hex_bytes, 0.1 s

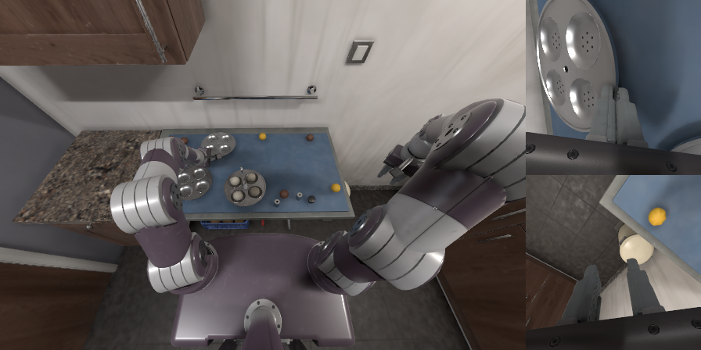R 431 512 319, 7 100 7, -75 0 66, 33. L -272 740 585, 12 77 63, -13 64 -76, 5. Base. Head 0 57. Camera 1645, 0 84 54, 100 0 0

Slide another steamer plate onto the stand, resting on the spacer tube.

800800800800800800A757FE7BE79C800800800FFF800800800800800
